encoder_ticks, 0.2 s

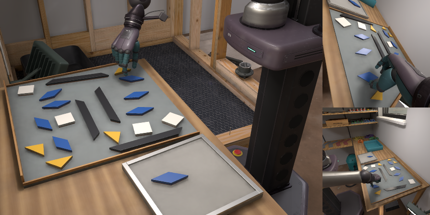R joints 91 76 66 108 -52 34 -50, 439 -191 58, 0 0 -100, 76 65 0, 27, tips 15 18 124, 15 76 125, 6 43 75, -9 40 66, -21 39 59. Torso joints 692. Base. Camera 794 858 650, -34 -75 -57, -91 41 0
3082,2911,2799,3272,1460,2429,1478,27,15,18,124,15,76,125,6,43,75,-9,40,66,-21,39,59,692,0,0,2048

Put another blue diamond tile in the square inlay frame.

3084,2919,2795,3262,1460,2433,1467,27,15,18,124,15,75,125,6,43,74,-10,40,66,-21,39,59,692,0,0,2048
